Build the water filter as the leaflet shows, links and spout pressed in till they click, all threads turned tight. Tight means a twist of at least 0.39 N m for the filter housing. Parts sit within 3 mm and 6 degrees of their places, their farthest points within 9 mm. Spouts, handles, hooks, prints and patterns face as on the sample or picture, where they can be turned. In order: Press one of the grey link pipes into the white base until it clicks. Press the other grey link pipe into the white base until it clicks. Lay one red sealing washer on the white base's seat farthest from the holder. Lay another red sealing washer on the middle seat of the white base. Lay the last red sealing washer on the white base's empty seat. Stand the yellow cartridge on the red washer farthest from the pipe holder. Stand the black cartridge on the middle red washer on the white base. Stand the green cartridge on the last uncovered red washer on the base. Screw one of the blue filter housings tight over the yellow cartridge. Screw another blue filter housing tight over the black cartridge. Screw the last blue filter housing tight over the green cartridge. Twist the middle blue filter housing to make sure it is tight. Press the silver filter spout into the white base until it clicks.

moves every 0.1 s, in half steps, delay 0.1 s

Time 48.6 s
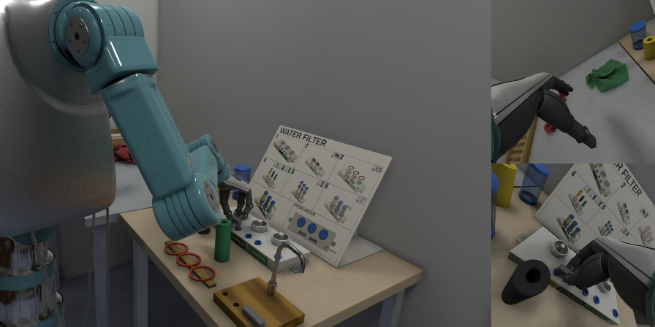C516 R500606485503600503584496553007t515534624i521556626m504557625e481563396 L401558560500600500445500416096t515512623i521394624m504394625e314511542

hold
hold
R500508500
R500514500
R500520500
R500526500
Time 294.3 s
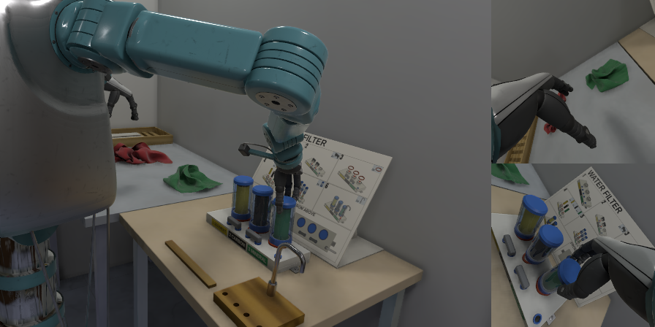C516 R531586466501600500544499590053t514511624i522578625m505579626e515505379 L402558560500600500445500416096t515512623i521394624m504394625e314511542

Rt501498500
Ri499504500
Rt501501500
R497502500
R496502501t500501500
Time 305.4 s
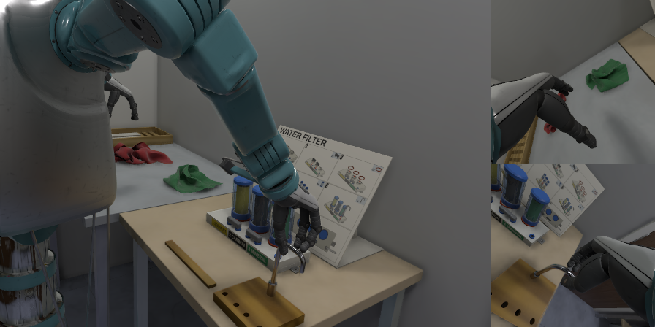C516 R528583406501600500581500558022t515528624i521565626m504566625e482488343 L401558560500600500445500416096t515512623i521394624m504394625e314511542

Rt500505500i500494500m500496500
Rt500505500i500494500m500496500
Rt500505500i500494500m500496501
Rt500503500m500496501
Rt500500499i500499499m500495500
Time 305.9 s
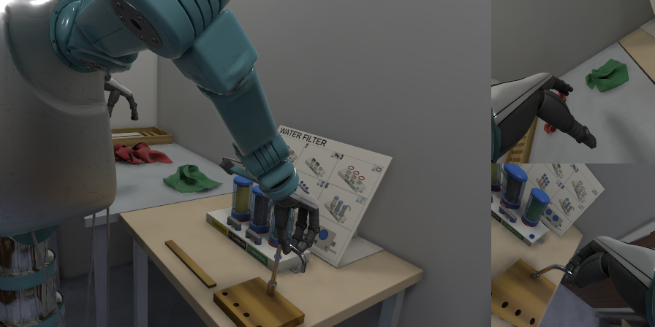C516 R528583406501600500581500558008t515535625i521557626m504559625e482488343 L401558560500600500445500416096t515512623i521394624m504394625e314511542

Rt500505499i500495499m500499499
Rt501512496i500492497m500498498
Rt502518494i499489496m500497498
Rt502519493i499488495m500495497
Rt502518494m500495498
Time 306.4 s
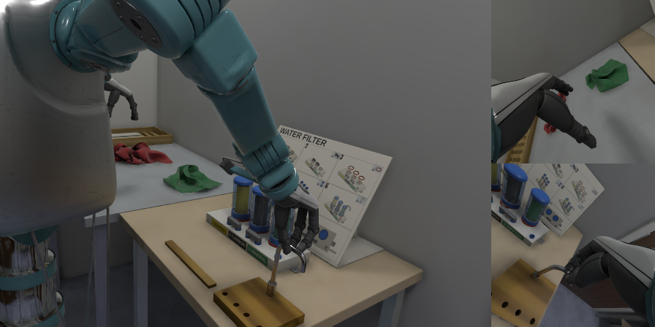C516 R528583406501600500581500558005t515536625i521555626m504558625e482488343 L401558560500600500445500416096t515512623i521394624m504394625e314511542

Rt502517494
hold
hold
R500482500
R500462500
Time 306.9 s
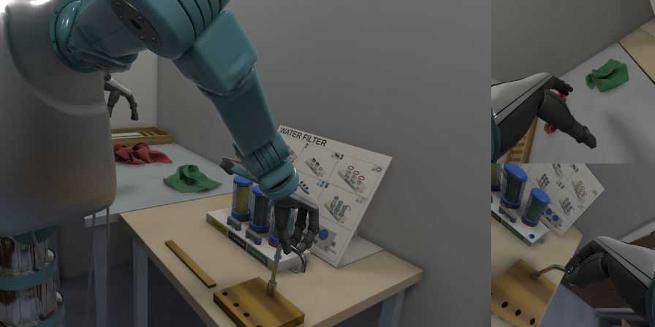C516 R528583406501600500581500558005t515537624i522555626m504558625e482488343 L401558560500600500445500416096t515512623i521394624m504394625e314511542

R498454501
R498454511
R505456539497500500500
R509462571495500496500
R510472596492500496500
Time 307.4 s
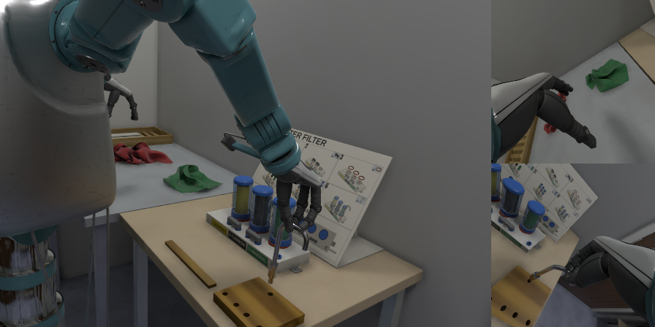C516 R528571410501600499581500558005t515537624i522555626m504558625e482479344 L401558559500600500445500416096t515512623i521394624m504394625e314511542

R511480604494500495500
R511494607494500495500
R512506599494500495500
R509520571495500496500
R505528539498500497500
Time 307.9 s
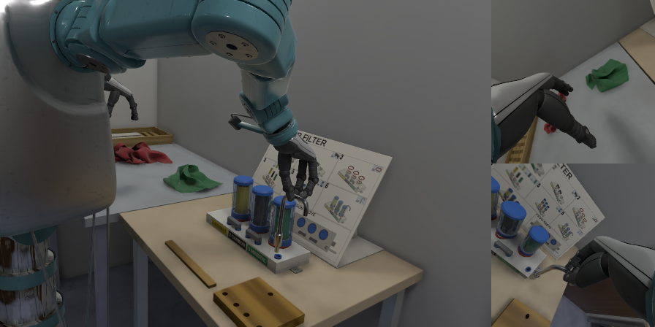C516 R531568436505600492581501558005t515537624i522555626m504558625e502490358 L401558560500600500445500416096t515512623i521394624m504394625e314511542

R501522514
hold
hold
hold
hold
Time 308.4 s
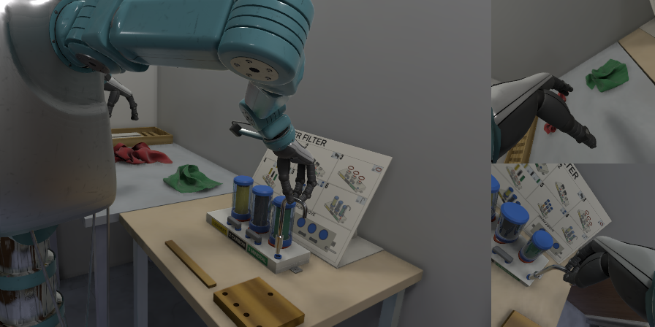C516 R532572441506599491581500558005t515537624i522555626m504558625e506494363 L401558559500600500445500416096t515512623i521394624m504394625e314511542

R497508500500506500500
R497516502502512499500
R497522502502512499500
R500522500
R500516497508494507500
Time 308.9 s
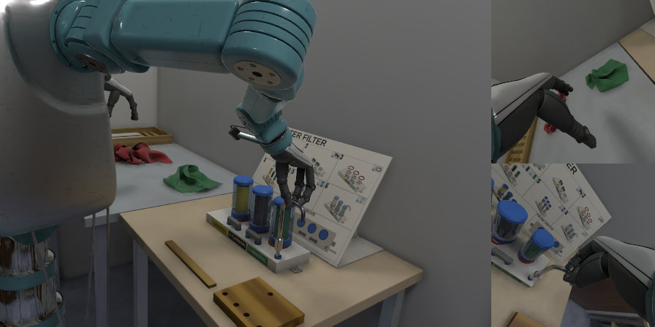C516 R532575441506599492585499553005t515537624i522555626m504558625e508496365 L401558560500600500445500416096t515512623i521394624m504394625e314511541

R504508495517484512500
R504500495513488510500
hold
R501500502501498502500
hold
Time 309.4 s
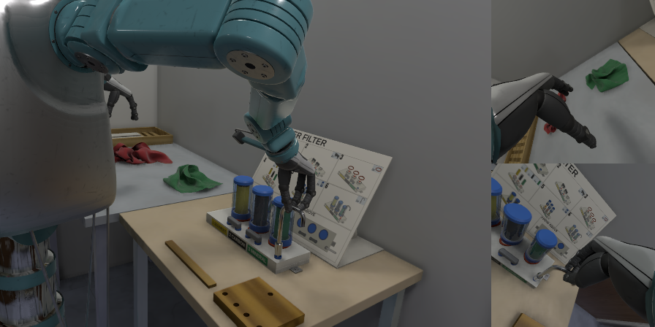C516 R532577441500600499581500559005t515537624i522555626m504557625e505494362 L401558559500600500445500416096t515512623i521394624m504394625e314511541

R499500498
hold
hold
hold
R500500500500502500500
R500500500500506500500
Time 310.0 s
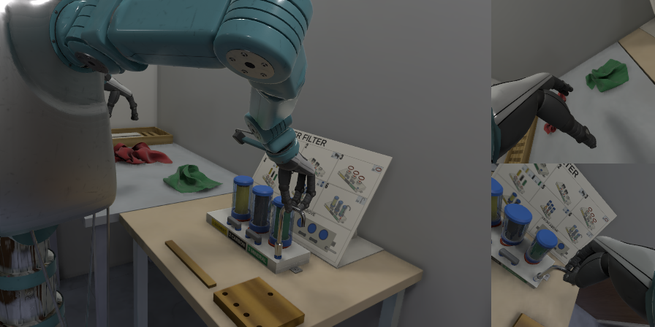C516 R532577441500600500581500559005t515537624i522555626m504557625e505494362 L401558560500600500445500416096t515512623i521394624m504394625e314511541

R498500501500506500500
R497500500500504500500
hold
hold
hold
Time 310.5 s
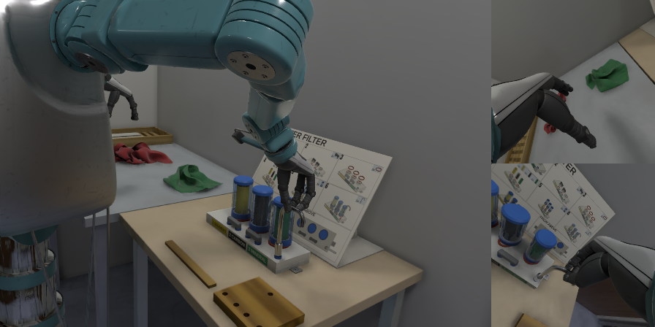C516 R531577441500600499583500556005t515537624i522555626m504557625e506494363 L401558560500600500445500416096t515512623i521394624m504394625e314511542

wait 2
Rt502509498i499494498m500497499
Rt499500500i500499500m500499500
Rt500499500i500501500m500501500
Rt500499500i500501500m500502500
Rt500499500i500502500m500503500
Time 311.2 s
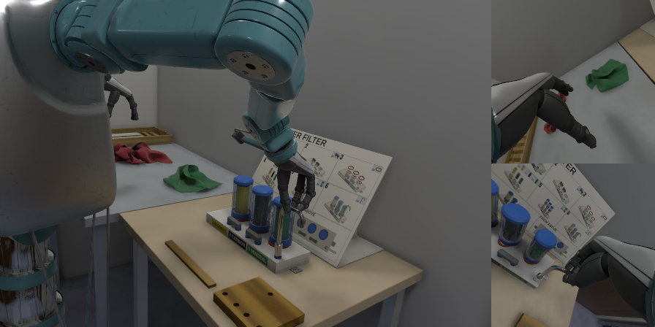C516 R531577441500600499583500556008t515534625i522557626m504558625e506494363 L401558560500600500445500416096t515512623i521394624m504394625e314511542

Rt500498500i500503500m500503500
Rt500497499i500503499m500503500
Rm500501500
Ri500501500
hold
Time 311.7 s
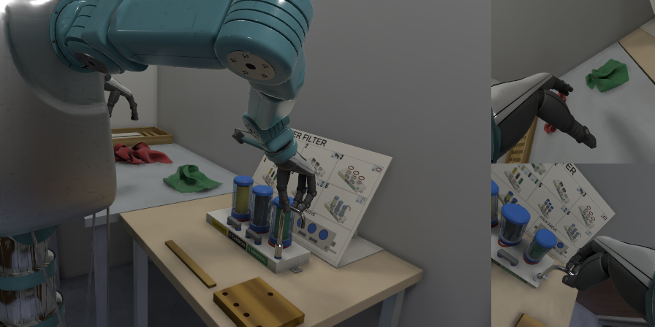C516 R531577441500600500583500556014t515532624i521560625m504562625e506494363 L401558560500600500445500416096t515512623i521394624m504394625e314511542

R500498500
R500496500
R501490502
R502482506502494499500
R503482508502492499500i500502500
Rt500501501i500501500
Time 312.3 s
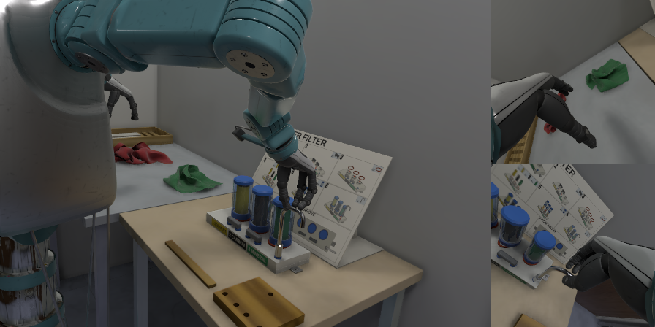C516 R532575441500600500582500557015t515531624i521561626m504561625e505493362 L401558560500600500445500416096t515512623i521394624m504394625e314511542

R501498502t500501500
hold
hold
Rt500505500i500493499m500495500
hold
Ri500493500m500495500
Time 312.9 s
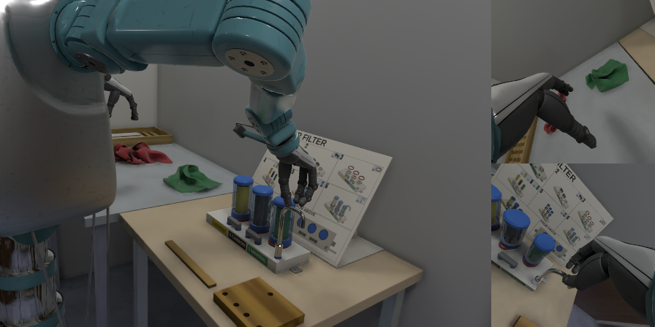C516 R532574442500600500581500559012t515533624i522560626m504560625e505493362 L401558560500600500445500416096t515512623i521394624m504394625e314511542

Rt500504500i500495500m500495500
Rt500504500i500495500m500495500
Rt500504500m500495500
Rt500505500
Rt501509497i499493497m500496498
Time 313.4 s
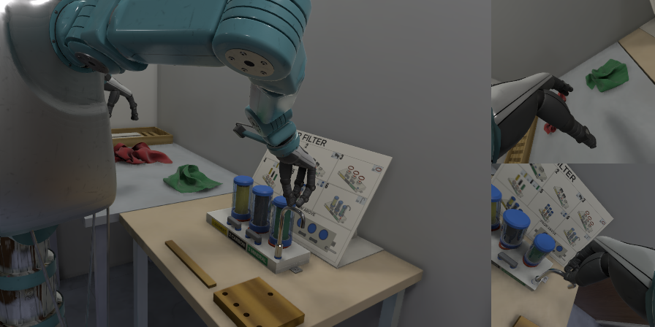C516 R532574442500600500581500559000t515539624i522552626m504552626e505493362 L401558560500600500445500416096t515512623i521394624m504394625e314511542

Rt503522491i498485493m501492496
Rt503525488i498483492m501492495
R500502500t503517493i498488495m500495498
Rt502507497i498494498m500498499
R500506500t501500500i500498500m500501501
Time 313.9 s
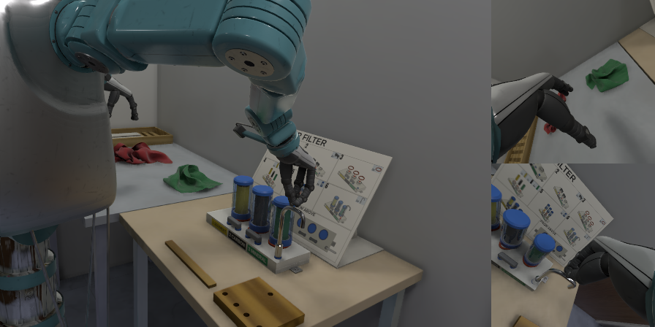C516 R532574442500600500581500559000t514544623i521550625m504549624e505493362 L401558560500600500445500416096t515512623i521394624m504394625e314511542

R500512500t501500499i499499499
R500514500t500501499
R499518498
R499524498t502515494i499490496m500498499
R496528498t503520492i498485494m500496499
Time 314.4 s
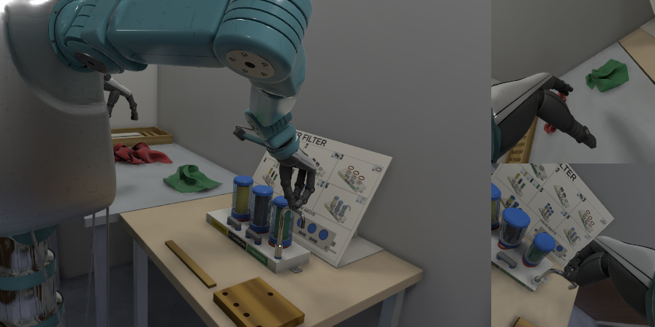C516 R532575442501600500581499559000t514541623i522551625m504547623e505494362 L401558559500600500445500416096t515512623i521394624m504394625e314511541

R496528498t502515494i499489496m500497499
R498530497498500504500t502510497i498494498m500499500
Rt502506499i498497499m500500501
Ri498497499
hold
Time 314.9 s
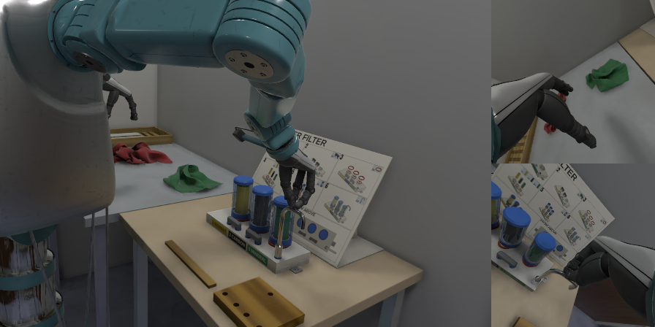C516 R532576442502600500581499559000t514542623i522549625m504548623e506494363 L401558559501600500445500416096t515512623i521394624m504394625e314511541

R499522498t502504499i499497499m500501501
R499510498t502498500i500503500m500506502
R499502498t502492500i500511501m500511502
R498500497t501489501i500513501m500511502
Ri500512500m500511501
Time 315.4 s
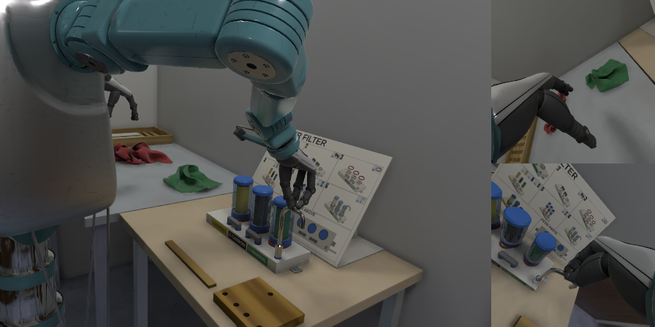C516 R532576442500600499581500559002t515538624i521554626m504555625e506494363 L402558560500600500445500416096t515512623i521394624m504394625e314511542

R500502500i500505499m500505500
R502508499
R499512496
R498510494
R498506497
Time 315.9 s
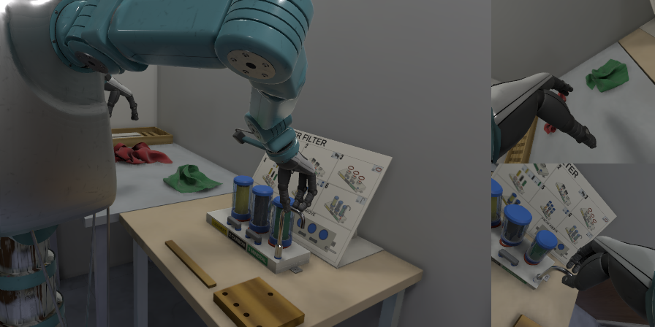C516 R532577441500600500581500559016t515531625i521562625m504562625e506494363 L402558560500600500445500416096t515512623i521394624m504394625e314511542

R500504500
hold
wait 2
Rt500507500i500495500m500496500
hold
Rt500507500i500495500m500496500
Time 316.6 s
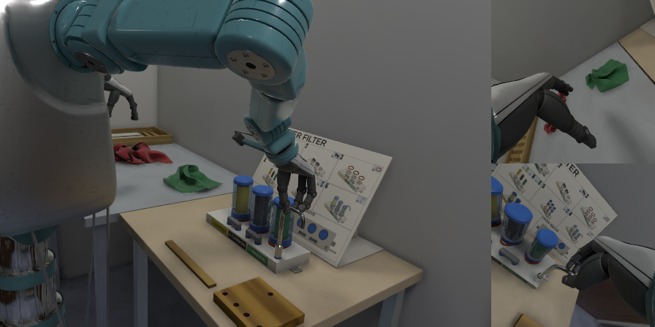C516 R532578441500600500581500559014t515532625i521561625m504561625e506494363 L401558560500600500445500416096t515512623i521394624m504394625e314511541

Rt500506500i499500500m501500500
Rt501505498i499497498m500499499
Rt501510496i499493497m500497499
Rt502515494i500488496m500494498
Rt502515494
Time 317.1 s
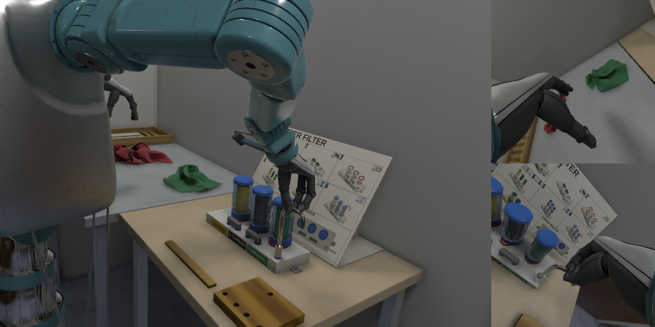C516 R532578441500600500581500559006t515538625i521559625m504559625e506494363 L401558560500600500445500416096t515512623i521394624m504394625e314511541

hold
R500500500
hold
R500500500
hold
hold
R500498500
hold
R500498500
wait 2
Rt500508498i499495498m500498499
Rt500501500i500499500m500499500
Rt500499500i500501500m500501500
R500498500t500499500i500502500m500502500
Rt500498500i500502500m500503500
Rt500498500i500503500m500503500
Rt500491500i500508500m500508500
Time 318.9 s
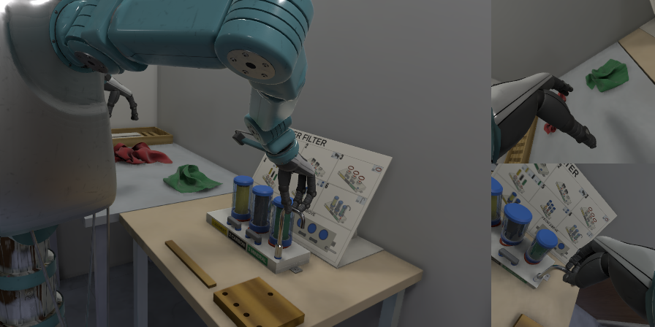C516 R532578441500600500581500559010t515535625i522560626m504561625e506494363 L401558560500600500445500416096t515512623i521394624m504394625e314511542

Rt500486500i500513500m500513500
Rt500482500i500516500m500516500
Rt500482500i499517500m500517500
Rm500511500
hold
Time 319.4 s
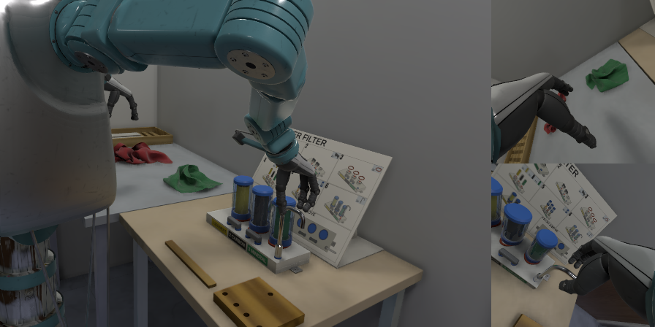C516 R532578441500600500581500559047t515517625i522578626m504579625e506494363 L401558560500600500445500416096t515512623i521394624m504394625e314511542

hold
hold
Rt500499500
hold
R500490500
R500472500e490496487
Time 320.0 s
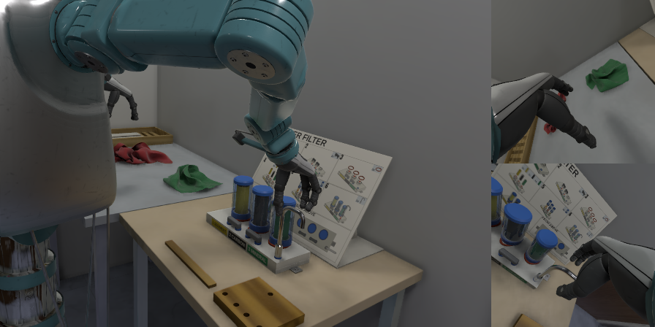C516 R532577441500600500581500559059t515509625i521584626m504584625e506494363 L401558560500600500445500416096t515512623i521394624m504394625e314511542

R498454494e481488475
R491446484
R485442474
R481440465
R479450463
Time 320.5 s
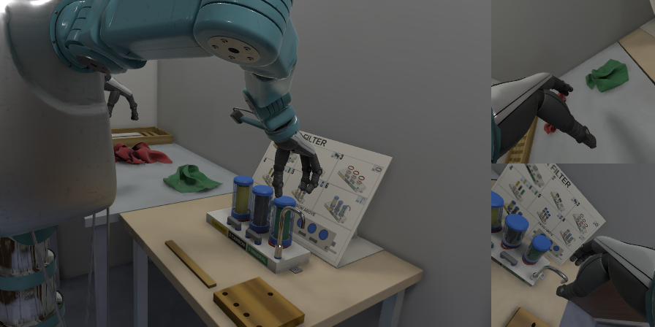C516 R530564437500600500581500559060t515509625i521584626m504584625e500489356 L402558560500600500445500416096t515512623i521394624m504394625e314511542

R483472468
R490490480
R496498491
hold
hold
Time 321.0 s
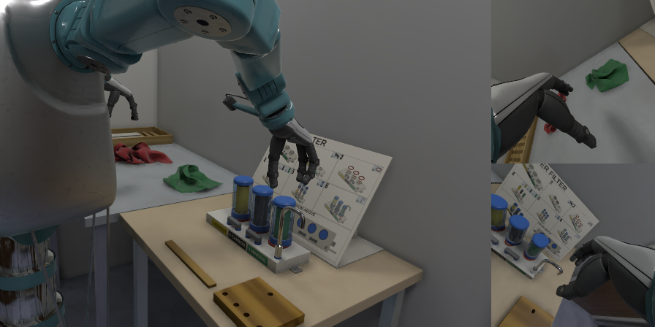C516 R526559431500600500581500559060t515509625i521584626m504584625e492483350 L401558560500600500445500416096t515512623i521394624m504394625e314511542

hold
hold
hold
hold
hold
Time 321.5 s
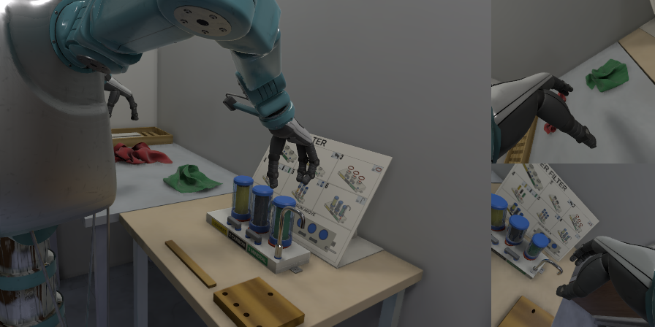C516 R527559431500600500581500559060t515509625i521584626m504584625e492483350 L401558560500600500445500416096t515512623i521394624m504394625e314511542

hold
